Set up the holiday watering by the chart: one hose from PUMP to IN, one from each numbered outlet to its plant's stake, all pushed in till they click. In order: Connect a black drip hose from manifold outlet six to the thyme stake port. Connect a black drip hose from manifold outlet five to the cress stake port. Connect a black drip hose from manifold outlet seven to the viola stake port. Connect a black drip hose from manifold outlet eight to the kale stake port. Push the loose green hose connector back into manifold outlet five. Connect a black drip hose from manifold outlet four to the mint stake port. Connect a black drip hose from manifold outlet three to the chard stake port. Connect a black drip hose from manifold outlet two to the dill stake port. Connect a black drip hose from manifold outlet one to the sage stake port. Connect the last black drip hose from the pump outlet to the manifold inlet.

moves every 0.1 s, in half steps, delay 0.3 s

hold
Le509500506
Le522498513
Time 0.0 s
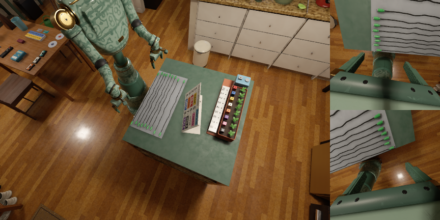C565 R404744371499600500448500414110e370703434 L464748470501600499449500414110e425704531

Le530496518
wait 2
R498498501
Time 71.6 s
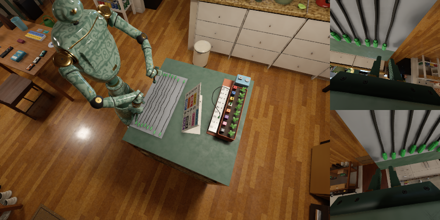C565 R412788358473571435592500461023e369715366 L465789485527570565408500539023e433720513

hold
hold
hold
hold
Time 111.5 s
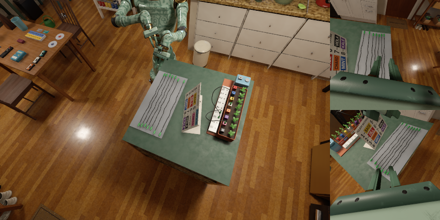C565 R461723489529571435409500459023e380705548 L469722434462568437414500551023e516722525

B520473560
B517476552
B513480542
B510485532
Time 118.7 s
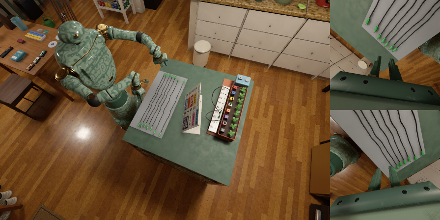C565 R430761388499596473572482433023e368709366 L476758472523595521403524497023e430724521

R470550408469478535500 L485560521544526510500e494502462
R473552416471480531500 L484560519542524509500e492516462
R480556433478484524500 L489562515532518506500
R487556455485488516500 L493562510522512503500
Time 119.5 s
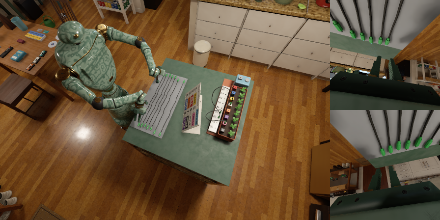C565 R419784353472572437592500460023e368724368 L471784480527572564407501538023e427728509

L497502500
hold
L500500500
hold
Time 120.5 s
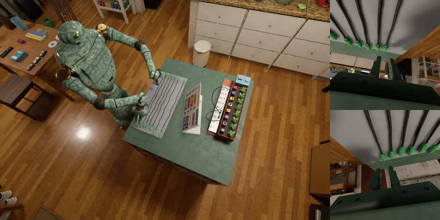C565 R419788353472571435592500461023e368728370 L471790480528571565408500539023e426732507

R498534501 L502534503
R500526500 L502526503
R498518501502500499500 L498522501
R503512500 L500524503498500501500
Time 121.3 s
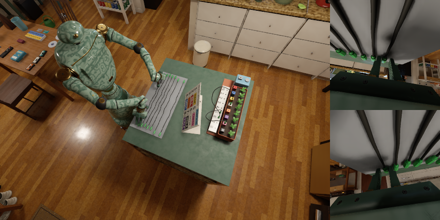C565 R418799352472571435592500461022e368734373 L472799481527571565408500538022e423737505

hold
hold
hold
hold
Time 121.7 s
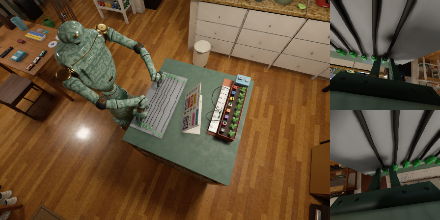C565 R418799352473571435592499461015e368734373 L472799481528571565408501539018e423737505

hold
R498490501 L498488501
R500474503 L497470500
R501446502 L498440497
R499426506500502500500 L496422495
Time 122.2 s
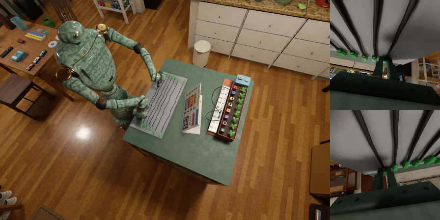C565 R418799352473571435592499461013e368734373 L472800481528570565408501539012e423737505

R504418512503504498500 L498416491494496499500
R513422521507506492500 L502420489486490498500e519438516
R524434537514510485500 L505434486475484496500e518436521
R535446551522514476500 L507448485465478493500
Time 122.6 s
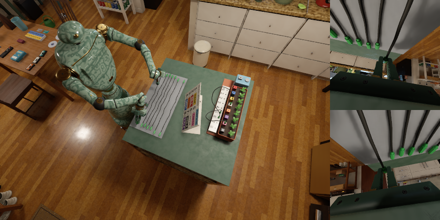C565 R419787353473571435592499461013e367728369 L471787480528571564408501539012e426732508

R543458562529518471500 L507460482457474492500
R547462567531520468500 L510462480454472492500
R549462571531520465500 L510464480454472492500
R549462571531520465500 L510462480453474490500
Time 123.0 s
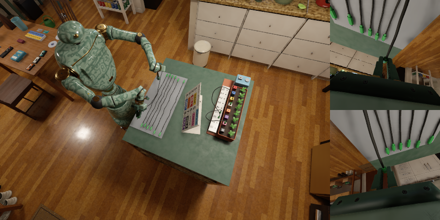C565 R425774362479582447588492453013e368719368 L472774477524582552404512525012e429720513

R549462571533520464500 L512460479453474490500e501500549
R551460569533520464500 L513460481453474490500
R553460568533520464500 L512462479454472492500
R551460569533518464500 L512460479454472492500
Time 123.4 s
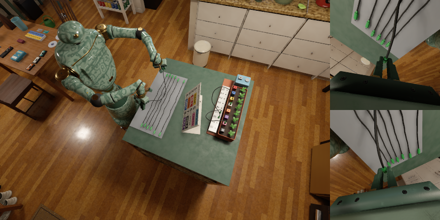C565 R434768375492594466579485440013e370715369 L474768473522593530403522503012e431716522

R551458569533518464500 L513458478453474490500
R550456568534520465500 L513458478453474490500
R551456569534520465500 L515458479453474490500
R553456568531520465500 L516456481453474490500
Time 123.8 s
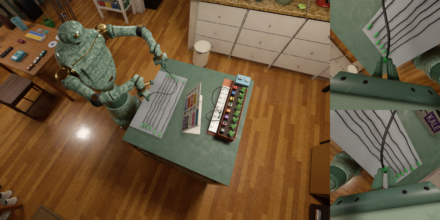C565 R445759389514598489564482426013e370714369 L477759469526597502406525475012e430717531

R553454568530518463500 L516454481453474490500
R551454567532518462500 L514456482454474492500
R549454563533518464500 L514456482454474492500
R544458557529518469500 L513458483458476491500
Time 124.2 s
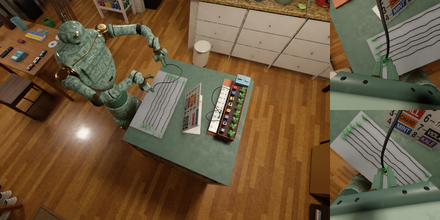C565 R457749405541591509547488412013e371715370 L481749464537589472417518447012e429718540

R533466545521514475500 L511468487467482492500
R522478531514508482500 L507480492479488495500
R511490515507504490500 L502488496489494498500
hold
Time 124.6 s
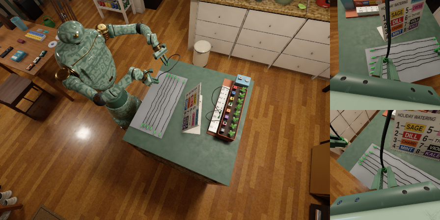C565 R467740418562576520533498406013e372718373 L484740460549575455429504430012e427721547

hold
hold
hold
hold
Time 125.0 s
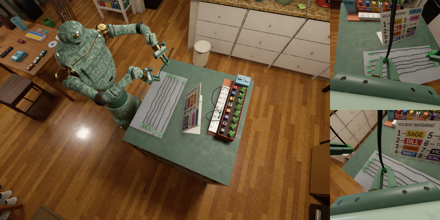C565 R469738421568570521530500405013e372720374 L485738459551570451432499427012e426723548

hold
hold
hold
hold
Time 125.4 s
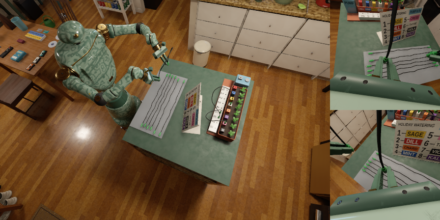C565 R469738421568571521530500405013e372720374 L485738459551571451432499427012e426723548

hold
hold
hold
hold
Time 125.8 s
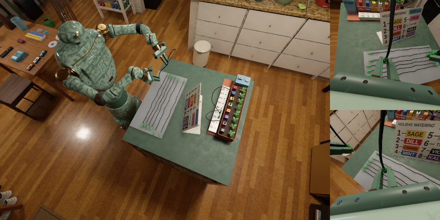C565 R469738421568571521530500405013e372720374 L485738459551571451432499427012e426723548

hold
B500498500
B502492502
B505483504
R498500494 B507474506
L500500493502500499500 B509466508
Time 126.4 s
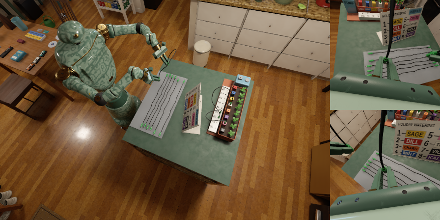C565 R469738421568571521530500405013e372720373 L485738459551571451432499427012e426723548

B511458510
B513451512
L499498498 B515444513
B517439514
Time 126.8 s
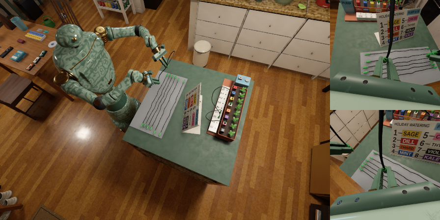C565 R469739412567571522532500405013e372720364 L484738452552570452433499426012e423723539

B518435515
B519433515
B519431516
B519431516
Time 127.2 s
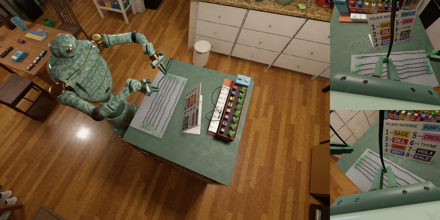C565 R468739397567571524535500406013e373720343 L481738437554570454435500424012e418723519

B519432516
B518434515
B517438514
B516442513
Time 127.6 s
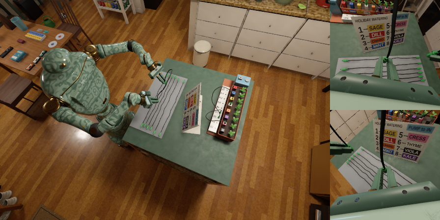C565 R467739372565571528539500408013e376720316 L479738412556570457439500421012e412723494

B515448512
B513454511
B510462509
B508470507
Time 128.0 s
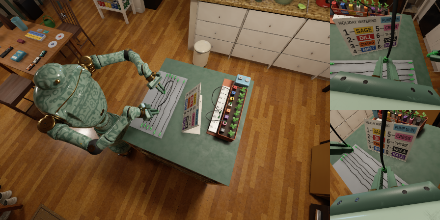C565 R468739351564570531543500410013e379720291 L478738391558571459443500418012e408723471

R496498505500500500500 B505479505
B503488503
B501494503
B500492510
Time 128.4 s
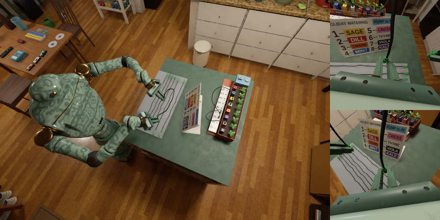C565 R469739338563570533546500411013e382720276 L478738379559571461445500417012e406723456

B499484523
B500474536
R498498494 B500465547
B500458557
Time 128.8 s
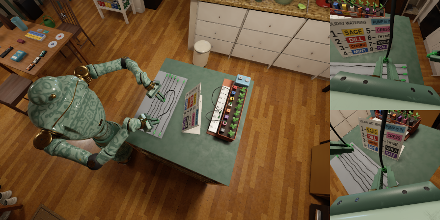C565 R469739337562571534547500412013e383720272 L478739378560570462446500416012e404723453

B500451566
B501446573
B502443577
B502442578
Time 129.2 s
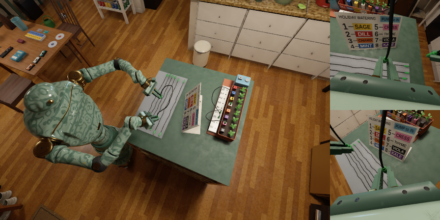C565 R469739344557571541558500419013e391720269 L471738386564570470458500409012e388723451

B501442577
B501445575
B501449570
B500454561
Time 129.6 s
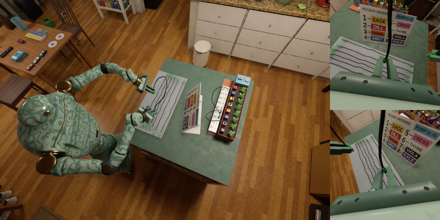C565 R465739355547571553575500434013e406720266 L458738397569570485479500402012e363723443

B500461552
B500469541
B500478529
B500488516
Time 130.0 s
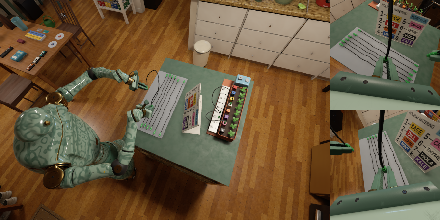C565 R459739365535571562587500450013e420720265 L444738405571570499499500400012e341723430

B500494508
B500492512
B501485524
B502476537
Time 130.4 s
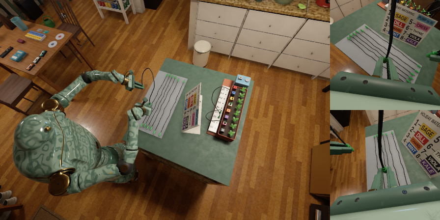C565 R456739369529570565591500458013e426720266 L438738407571570506508500400012e333723423

B503469548
B504462559
B505457567
B506453574
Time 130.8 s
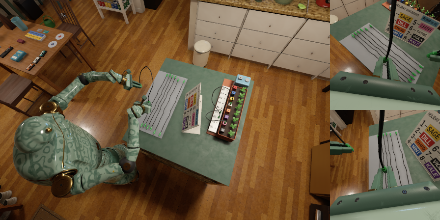C565 R454739374525571566594500465013e431720268 L433738410570570510515500401012e327723418

B507450577
B507449578
B506450578
B506452574
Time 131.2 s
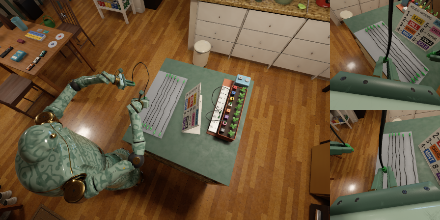C565 R446739384512571570599500483013e443720276 L418738415567570524534500406012e313723404

B505456568
B504462560
B503468550
B502475538
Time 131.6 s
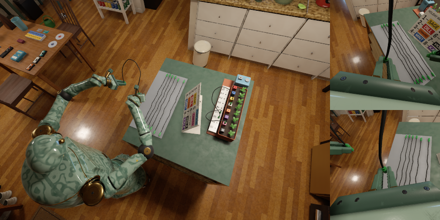C565 R434739393496571571600500506013e456720288 L400738418560570538554500416012e300723383

B502483525
B501492512
B500496504
B500494500
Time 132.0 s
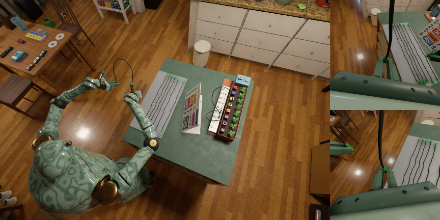C565 R425739398485571569598500521013e462720297 L388738418553570547566500425012e294723368

B500488500
B501482501
B501477502
B501472502
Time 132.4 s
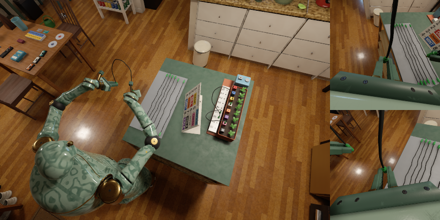C565 R424739399484571569597500523013e464720298 L387738417553570548568500426012e294723365

B501466502
B502461503
B502456504
B502451504
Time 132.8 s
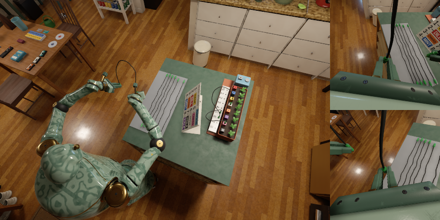C565 R432739395483571569597500523013e472720294 L395739413552571548568500427012e302723361

B502447504
L500498497 B502444504
B502440505
B502437505
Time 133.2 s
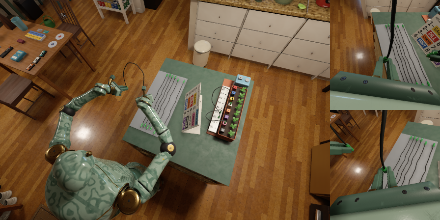C565 R447739388483571569597500524013e489720288 L410738406552570549569500427012e318723353

B503434505
B503432505
B503430506
B503428506
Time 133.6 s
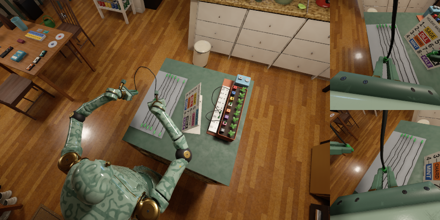C565 R468739378482571568597500526013e511720279 L430738396551570549570500428012e339723341

B503427506
B503427506
B503427506
B503428506
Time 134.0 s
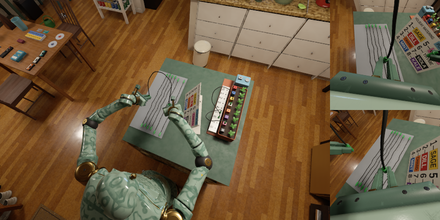C565 R493739368481571568596500527013e537720269 L455738385550570550571500429012e364723329

B503429506
B503430505
B503431505
B503433505
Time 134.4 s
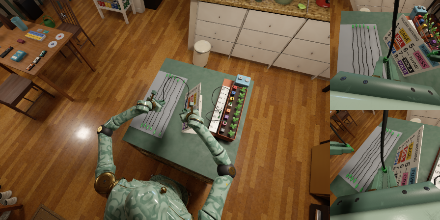C565 R519739357479571568596500529013e565720259 L480738373549570551572500431012e391723316

B502436505
B502440505
B502443505
B502446504
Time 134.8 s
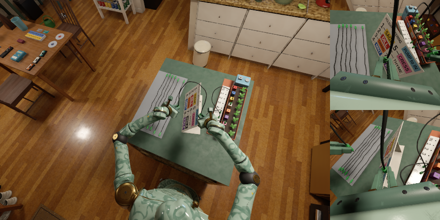C565 R541739348478571568595500530013e591720250 L502738364548570552573500432012e417723304

B502450504
B502455504
B502460503
B501465503
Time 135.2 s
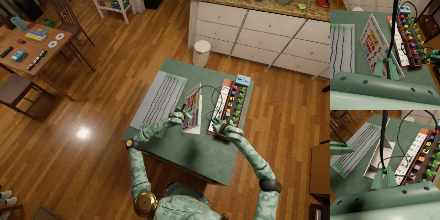C565 R565739339477571567595500532013e613720243 L526738354548570553574500433012e438723294

B501470503
B501475502
B501481501
B501486501
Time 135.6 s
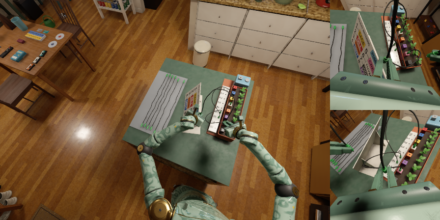C565 R578739334477571567595500532013e629720238 L539738349547571553575500434012e453723288

B500492501
hold
hold
hold
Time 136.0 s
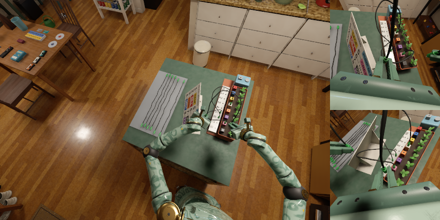C565 R587739331476570567594500533013e637720236 L548738346547571553575500434012e461723284

hold
hold
hold
hold
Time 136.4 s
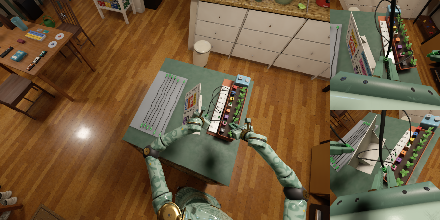C565 R587739331476571567594500533013e638720236 L548738346547570553575500434012e462723284

hold
R497498490500502500500 L506510491
R493498478 L512526479
R491498467500504500500 L523548463500502500500
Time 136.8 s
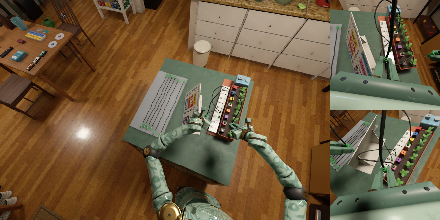C565 R588739331476571567594500533013e638720236 L548738346547570553575500434012e462723284

R491496464500506500500 L532564452
R493496473 L537576443500502500500
R497498485 L539580439500502500500
L541582440
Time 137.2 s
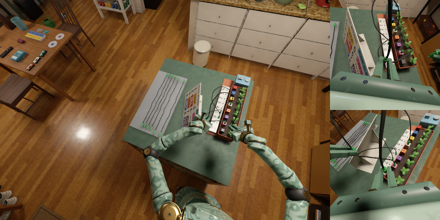C565 R586738327478570567595500531013e640721234 L551744342547571553575500434012e462725283

L541578450500502500500
L538570474
L536562506500502500500
L537552540
